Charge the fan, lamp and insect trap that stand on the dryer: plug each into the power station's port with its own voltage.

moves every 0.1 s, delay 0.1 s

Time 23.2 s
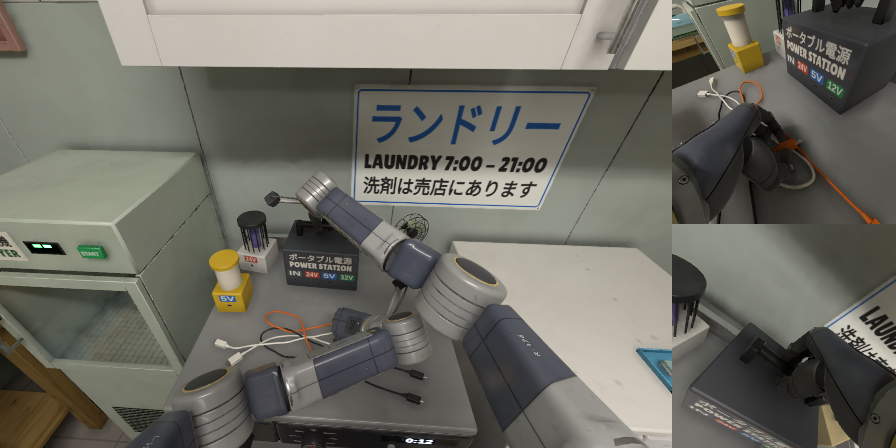C535 R488614407500599515504485599001t515538624i521556626m504552625r488551622l472559609e540576315 L510647355516587546594500466002t518466606i519443609m506454563r490457555l478458551e457608292

Rt500504500
Rt500502500r500498500
Rt501511496i499493498m500497499r500496500
Rt503523489i499487495m500494497l500498500
R500495497t504530483i499483492m501492495r501494497
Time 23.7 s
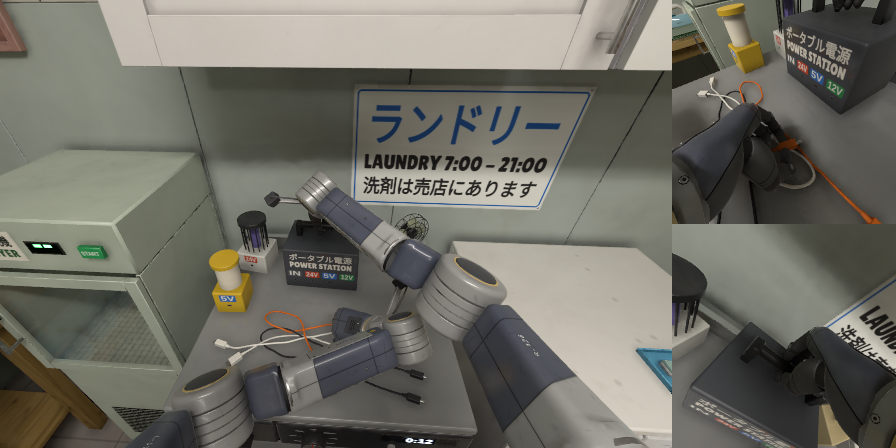C535 R488614407500599515504485599000t516543623i521554625m504549625r487550623l472559609e541576315 L510647355516587546594500466002t518466606i519443609m506454563r490457555l478458551e457608292

R501487496t503527485l501497499
R506477488500502501500i498483492r501493497l501496499
R515465475501505501500i497484493m500494497r501495498
R525460467502509501500t502528485l500497499e534494502
R531463467504514500500
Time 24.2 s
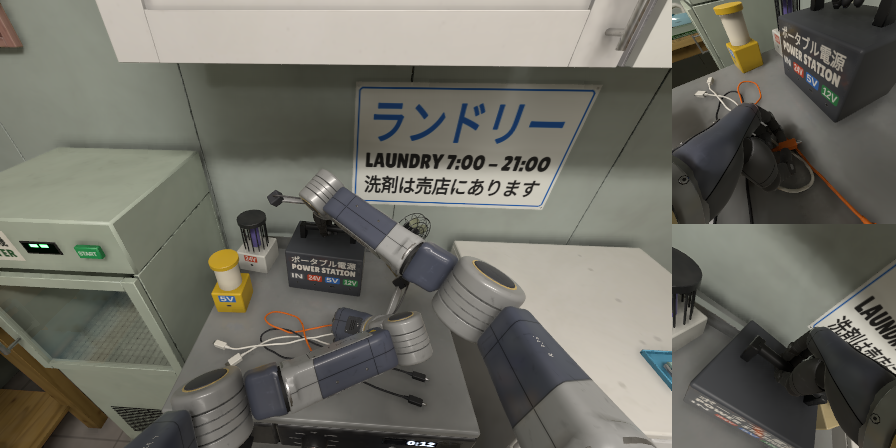C535 R494611397500599512512488599000t517543623i521554625m505547624r487549622l472557609e552577313 L510647354516588545594500466002t518466606i519443609m506454563r490457555l478458551e457608290

R527475474504513499500r501494497 Lt502492496i501509494
R515490486503508499500
R505497496502504499500
R499495500
R498495501
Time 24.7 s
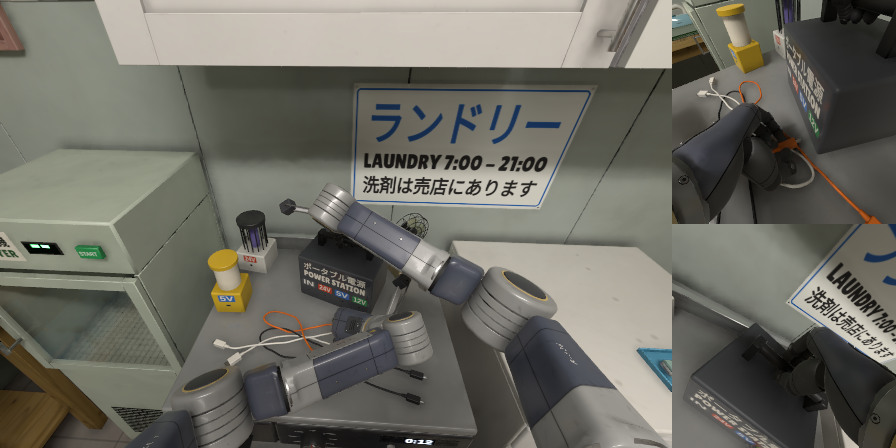C535 R502613391503599514525485596000t517542623i520554625m505546623r487547621l473556608e558581313 L510647355516587546594500466003t519466607i518444608m507454563r490457555l478458551e457608292

R499498499
R499500498
hold
R499500499
hold
Rr501498499
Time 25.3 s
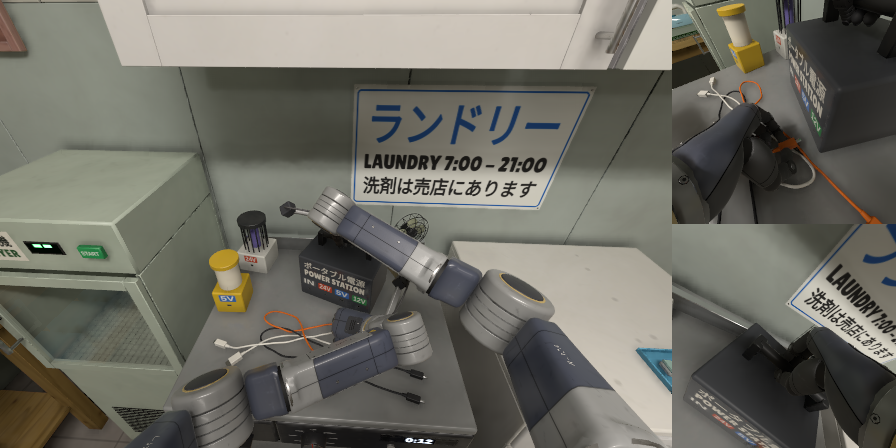C535 R502614393503599516525484595000t517543623i520553625m505546623r488546621l473556608e557582314 L510647355516587546594500466003t519466607i518444608m507454563r490457555l478458551e457608293

hold
hold
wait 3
L498499502501503499500
Rt503528485 L497500505502506499500
L496500507503509499500
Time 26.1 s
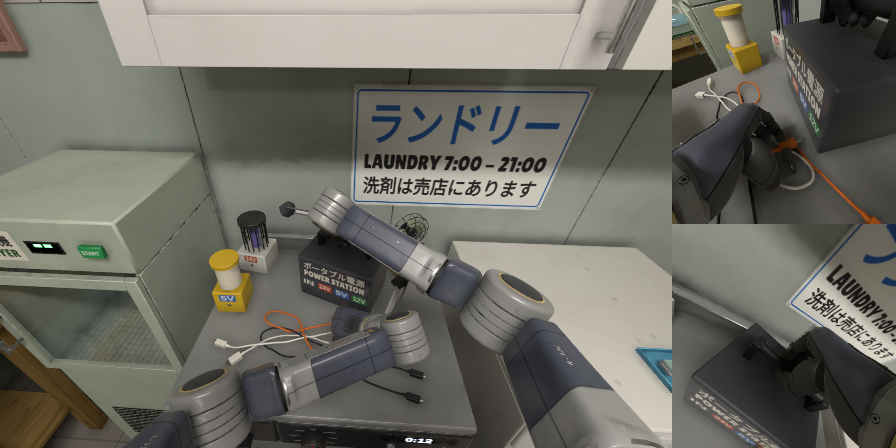C535 R502614393503599516525484595000t517543623i520553624m505546623r488546621l473556608e557582314 L510647357519587546593500462003t520466607i518444608m507454563r490457555l478458551e454609293

L496500508503511498500t499491496
L496500508503510498500
L497500507503508498500
hold
L499499500
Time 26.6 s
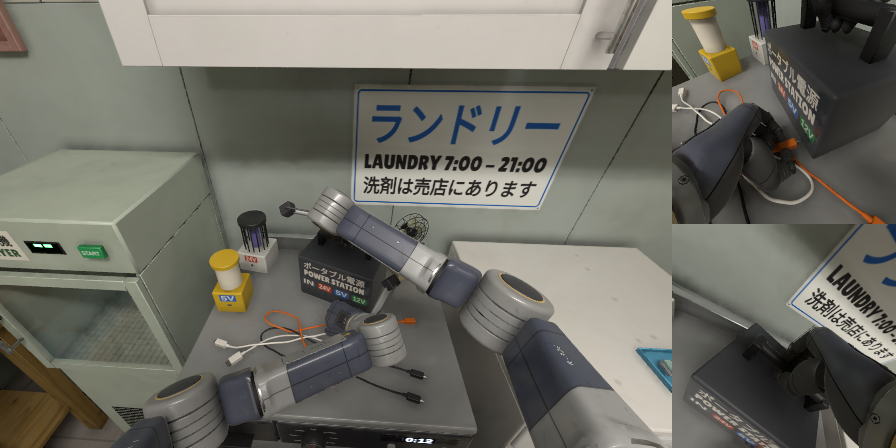C535 R502614393503599516525484595000t517543623i520553624m505546623r488546621l473556608e558582314 L509647361528584547586500448003t519466607i518444608m507454563r490457555l478458551e447611292

hold
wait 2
R501501500 L500499501499498501500
R501503500 L501498503497496502500
R502504500 L502498503
R502505499 L502499503499499500500
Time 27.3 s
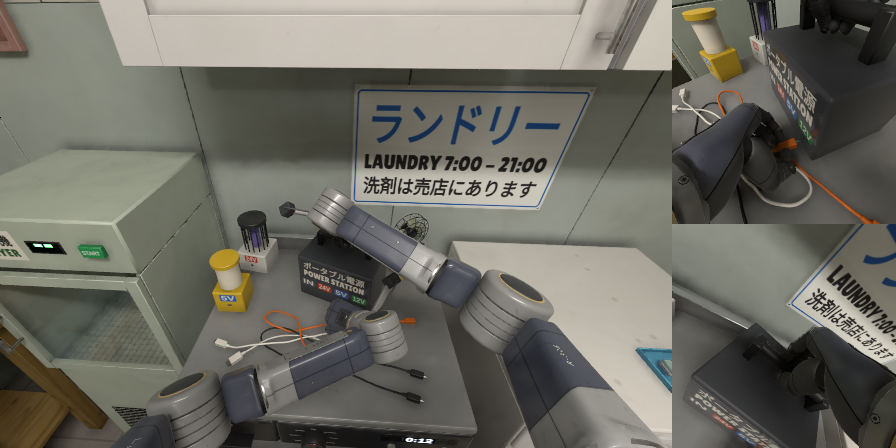C535 R502614393503599516525484595000t517543623i520553625m505545623r488546621l473556608e557583314 L509647362525585545587500451003t518466607i518444608m507454563r490457555l478458551e450609293

R501508499i499483493 L501500503
R501510498497500500500t503527486i499483492 L502499503
R501510497t503525487 L502499503
R500511496497500500500t503523488i497481491 L503499503501500500500t501490495i502510494
R498513495e499501500 L503499503t501488494i502512493
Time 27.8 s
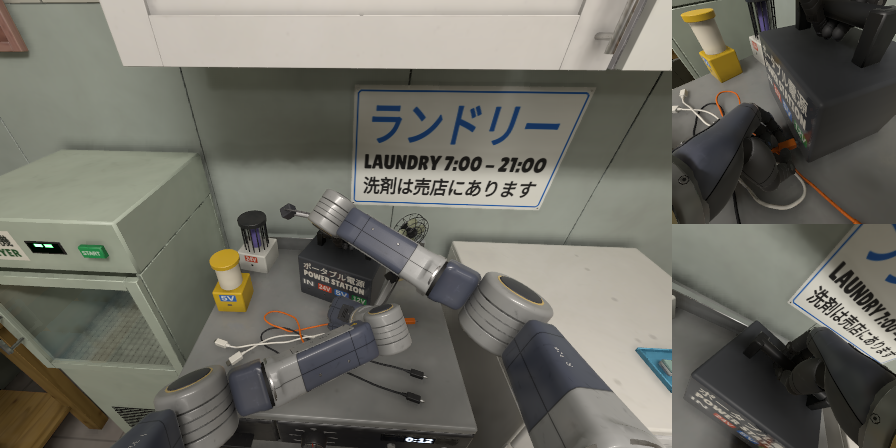C535 R502615393503599515525485596000t519548621i527554625m505543621r488544620l473556608e557584314 L510647364525585545588500452003t518466607i518443608m507454563r490457555l478458551e451609294

R498515495497499499500i494480491m500499500r500498499 L502499503t501487493i503513492
Rt503520490i496479490 Lt501485492i501515490
Rt503522488i498482493r500499499 L503499500t503484491i499516488
Lt503485492i502516489
Ri498482492 Lt503489494i502512492m500500499
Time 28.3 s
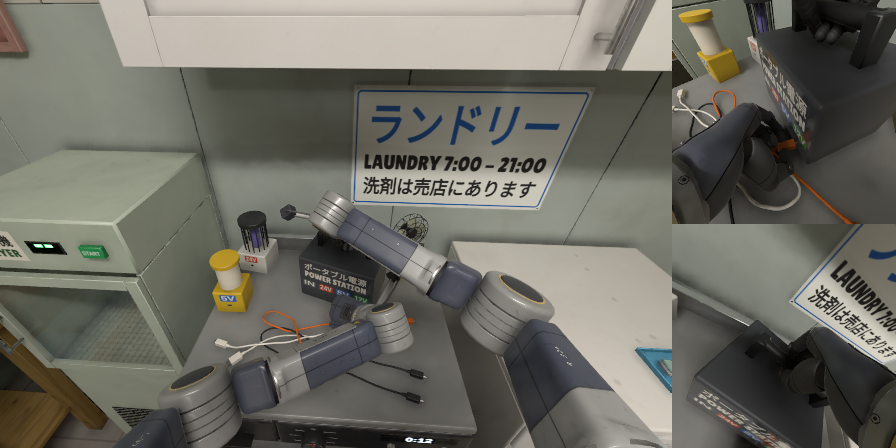C535 R501616393502599515525485596000t517549621i522555625m505543621r488545620l473556608e557583315 L511647365525585546588500452002t517466606i518443609m507454563r490457555l478458551e452608294

Lt502492496i502509494
R498515495497500499500
Ri493485494 L497500501
Lm500500501
R497514495
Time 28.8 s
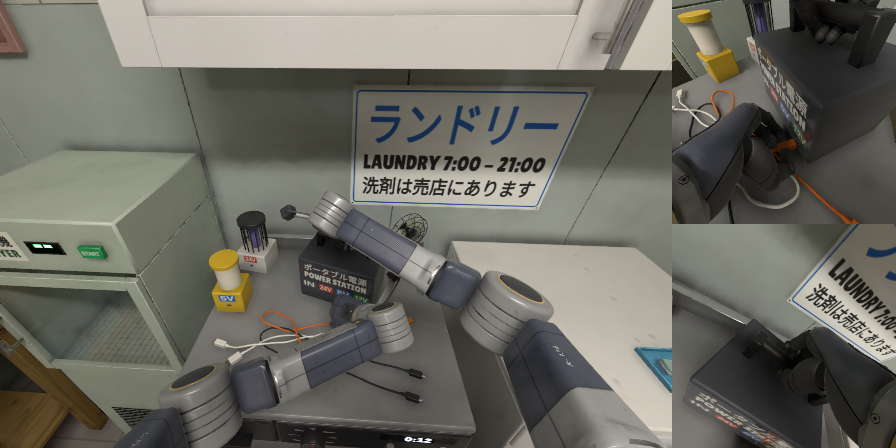C535 R502616393502599515526485595000t518550620i527554625m505543621r488545620l472556608e557583315 L511647365525585546588500452003t518466607i519444608m507454562r490457555l478458551e452608294

Lt502489495i502511494
Lt502487493i502512492
Lt502485492i503514491
Lt502484491i502515490
Lt502486493i500513491
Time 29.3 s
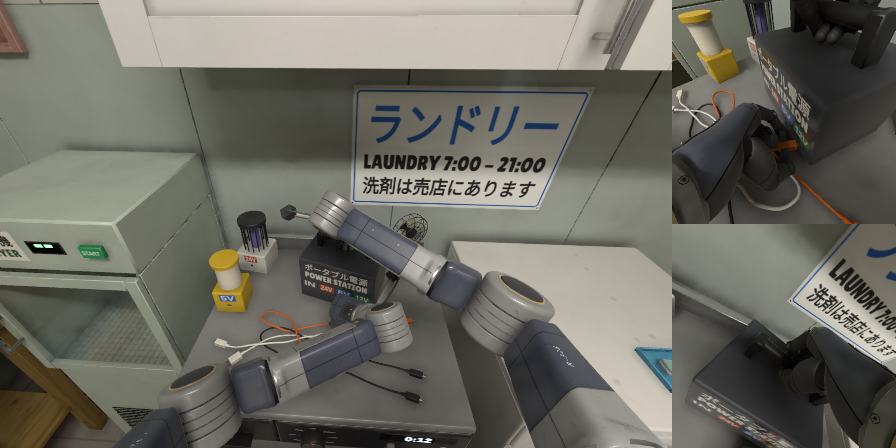C535 R502616393502599515526485595000t517551620i525554625m505543622r488545620l472556608e557583315 L510647365525585546588500452002t518466607i521444608m507454563r490457555l478458551e452608294

Lt503485492i502514490
Lt503483490i503516488
Lt504481488i504517487
hold
Lt504481489
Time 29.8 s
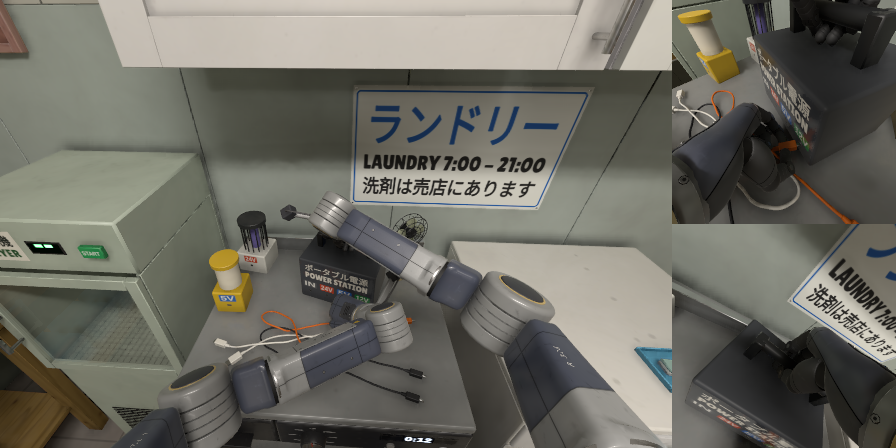C535 R502616393502599515526485595000t517551620i525554625m505543622r488545620l472556608e557583315 L511647365525585546587500452002t517466607i519444609m507454563r490457555l478458551e452608294

hold
hold
hold
L499500502500495499500
L500500502500491499500e514492504
L502499503501490500500
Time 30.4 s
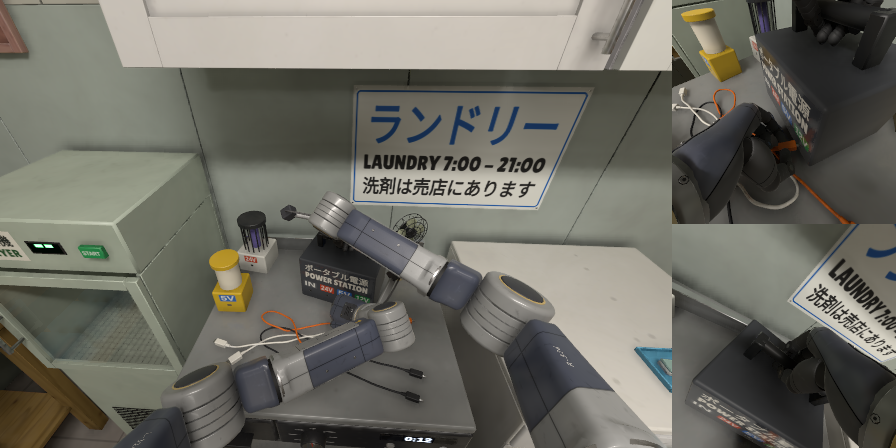C535 R502616393502599515526485595000t517551620i525554625m505543622r488546620l472557609e558583315 L511647365523585547590500457002t517466607i519444609m507454563r490457555l478458551e455607295

R498514496 L502500503501490500500
L501499503
L499499502500497500500
R497514495
hold
